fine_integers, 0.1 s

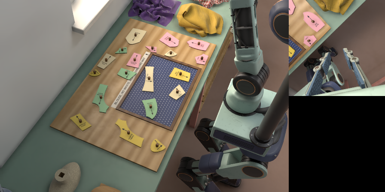R 156 -373 188, -1 0 -100, -47 -88 1, 44. Base. Camera 62 887 1220, 25 -55 -80, -91 -42 0
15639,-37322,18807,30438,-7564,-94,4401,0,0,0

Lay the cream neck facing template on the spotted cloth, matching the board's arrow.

21780,-34398,15307,29538,-10725,5,2757,0,3,0
